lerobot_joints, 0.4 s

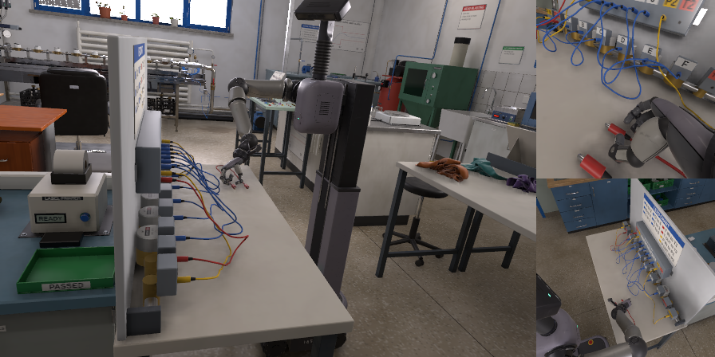R joints 93 7 51 106 15 42 -31, 413 175 859, -9 52 -85, 99 17 0, 12, tips 14 22 90, 15 56 92, 6 36 62, -8 34 55. Torso joints 818. Base. Camera 678 1472 1352, -28 -90 -32, -96 26 10
{"j1.pos": 92.6, "j2.pos": 7.2, "j3.pos": 50.8, "j4.pos": 106.0, "j5.pos": 15.4, "j6.pos": 42.2, "j7.pos": -30.8, "grip.pos": 14, "thumb_x.pos": 14.0, "thumb_y.pos": 22.1, "thumb_z.pos": 90.2, "index_x.pos": 14.6, "index_y.pos": 56.0, "index_z.pos": 91.8, "middle_x.pos": 5.6, "middle_y.pos": 36.5, "middle_z.pos": 62.2, "ring_x.pos": -8.2, "ring_y.pos": 33.9, "ring_z.pos": 55.3, "t1.pos": 818.1, "forward.pos": 0.0, "left.pos": 0.0, "turn_left.pos": 0.0}

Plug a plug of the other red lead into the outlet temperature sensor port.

{"j1.pos": 90.1, "j2.pos": 7.1, "j3.pos": 51.2, "j4.pos": 104.3, "j5.pos": 14.1, "j6.pos": 42.5, "j7.pos": -31.5, "grip.pos": 4, "thumb_x.pos": 14.9, "thumb_y.pos": 26.7, "thumb_z.pos": 90.2, "index_x.pos": 15.2, "index_y.pos": 47.4, "index_z.pos": 91.8, "middle_x.pos": 5.6, "middle_y.pos": 36.5, "middle_z.pos": 62.4, "ring_x.pos": -8.2, "ring_y.pos": 34.1, "ring_z.pos": 54.7, "t1.pos": 819.0, "forward.pos": 0.0, "left.pos": 0.0, "turn_left.pos": 0.0}
